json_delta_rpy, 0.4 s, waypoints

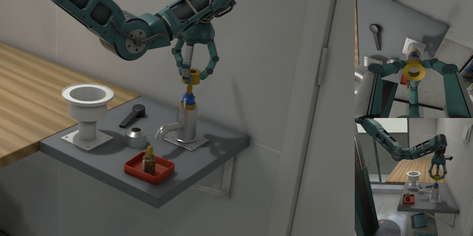R 584 8 1065, 0 0 -100, 1 -100 0, 40, tips 0 -28 151, 25 15 151, -23 14 152. Base. Camera -416 -964 1606, 64 64 -43, 73 -68 8

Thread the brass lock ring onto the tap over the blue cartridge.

{"arm": {"position": {"x": -0.7, "y": 0.0, "z": -26.9}, "grip": 0.17, "thumb": {"thumb_x": 0.0, "thumb_y": 30.9, "thumb_z": -16.0}, "index": {"index_x": -39.5, "index_y": -22.7, "index_z": -28.4}, "middle": {"middle_x": 40.0, "middle_y": -21.0, "middle_z": -29.0}}, "base": {"forward": 0.1, "left": 0.0, "turn_left": 0.0}}
